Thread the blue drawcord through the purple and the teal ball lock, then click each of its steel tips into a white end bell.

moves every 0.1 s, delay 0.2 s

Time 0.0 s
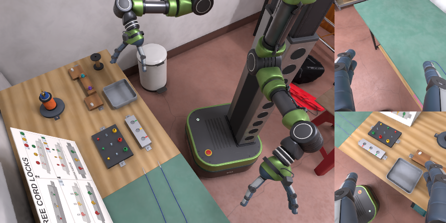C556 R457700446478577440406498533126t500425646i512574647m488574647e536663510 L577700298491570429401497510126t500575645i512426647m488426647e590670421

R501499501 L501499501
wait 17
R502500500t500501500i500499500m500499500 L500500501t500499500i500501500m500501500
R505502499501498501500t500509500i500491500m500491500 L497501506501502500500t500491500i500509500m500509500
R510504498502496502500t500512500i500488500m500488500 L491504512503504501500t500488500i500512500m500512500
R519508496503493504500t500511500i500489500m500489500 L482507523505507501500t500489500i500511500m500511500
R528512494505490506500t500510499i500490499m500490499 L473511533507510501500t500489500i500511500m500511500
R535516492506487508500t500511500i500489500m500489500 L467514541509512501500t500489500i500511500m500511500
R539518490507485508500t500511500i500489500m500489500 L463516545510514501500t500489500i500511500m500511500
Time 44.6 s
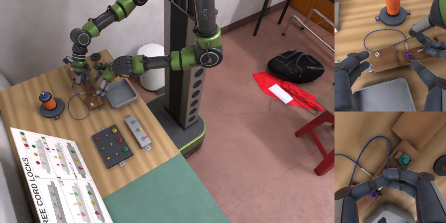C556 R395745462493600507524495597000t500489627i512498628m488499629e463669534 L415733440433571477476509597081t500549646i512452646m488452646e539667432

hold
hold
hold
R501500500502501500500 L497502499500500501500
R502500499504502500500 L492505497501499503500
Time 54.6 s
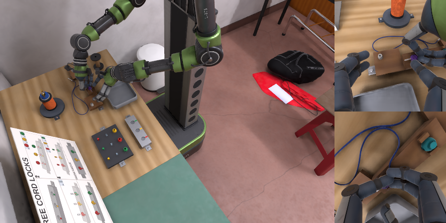C556 R400747453501600500517500599000t500498629i512502631m488503630e460669531 L415736437429567477473504596080t500549645i512452646m488452646e539667434

hold
hold
hold
hold
hold
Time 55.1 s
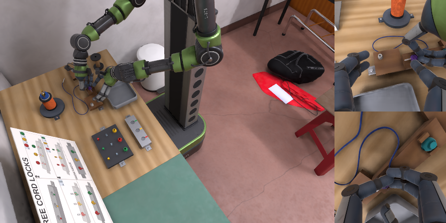C556 R400747453501600500517500599000t500498629i512502631m488503630e460669531 L415736437429567477473504596080t500549645i512452646m488452646e539667434

hold
hold
hold
hold
hold
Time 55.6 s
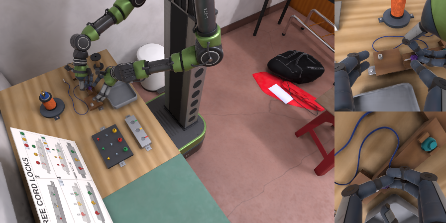C556 R400747453501600500517500599000t500498629i512502631m488503630e460669531 L415736437429567477473504596080t500549645i512452646m488452646e539667434

hold
hold
hold
hold
hold
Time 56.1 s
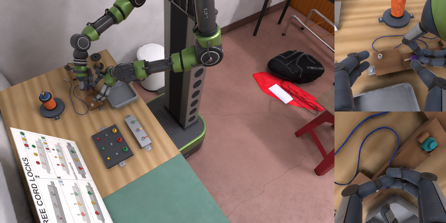C556 R400747453501600500517500599000t500498629i512502631m488503630e460669531 L415736437429567477473504596080t500549645i512452646m488452646e539667434

hold
hold
hold
hold
hold
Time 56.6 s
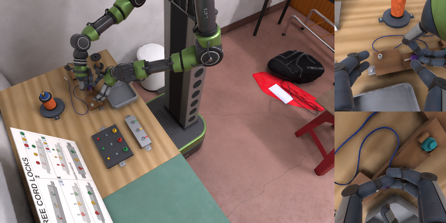C556 R400747453501600500517500599000t500498629i512502631m488503630e460669531 L415736437429567477473504596080t500549645i512452646m488452646e539667434

hold
hold
hold
hold
hold
